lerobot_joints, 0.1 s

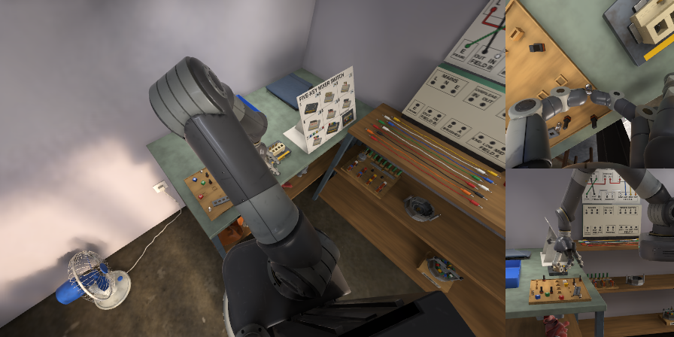R joints -35 43 -47 120 42 43 53, 535 -38 53, 4 -2 -100, -38 -92 0, 4, tips 0 -16 158, 30 115 165, 0 11 159, -30 115 165. Torso joints 770. Camera 20 135 830, 54 -18 -82, -31 -95 0
{"j1.pos": -35.4, "j2.pos": 43.3, "j3.pos": -46.8, "j4.pos": 120.0, "j5.pos": 42.2, "j6.pos": 43.2, "j7.pos": 53.4, "grip.pos": 2, "thumb_x.pos": 0.0, "thumb_y.pos": -16.0, "thumb_z.pos": 157.5, "index_x.pos": 30.3, "index_y.pos": 115.0, "index_z.pos": 165.1, "middle_x.pos": 0.0, "middle_y.pos": 10.9, "middle_z.pos": 159.4, "ring_x.pos": -30.3, "ring_y.pos": 115.3, "ring_z.pos": 164.6, "t1.pos": 770.1}

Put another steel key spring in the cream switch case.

{"j1.pos": -32.1, "j2.pos": 43.2, "j3.pos": -49.6, "j4.pos": 119.8, "j5.pos": 48.8, "j6.pos": 43.0, "j7.pos": 59.5, "grip.pos": 0, "thumb_x.pos": 0.0, "thumb_y.pos": -11.7, "thumb_z.pos": 155.5, "index_x.pos": 30.3, "index_y.pos": 107.3, "index_z.pos": 170.3, "middle_x.pos": 0.0, "middle_y.pos": 5.0, "middle_z.pos": 156.8, "ring_x.pos": -30.3, "ring_y.pos": 107.4, "ring_z.pos": 170.0, "t1.pos": 770.1}
